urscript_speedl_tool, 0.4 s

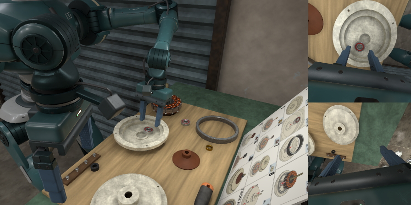R -134 279 278, -1 100 0, -9 -1 -100, 110. L -13 422 630, -13 99 -11, -86 -6 51, 49. Base. Camera 1318, 0 49 87, 100 0 0

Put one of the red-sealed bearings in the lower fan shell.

speedl(in_tool([0.000, 0.000, 0.000, 0.00, 0.00, 0.00]), a=5) # right
rq_move(0) # right
speedl(in_tool([-0.001, 0.000, 0.071, -0.02, -0.04, 0.00]), a=5) # left
rq_move(140) # left
set_base([0.000, 0.000, 0.000])
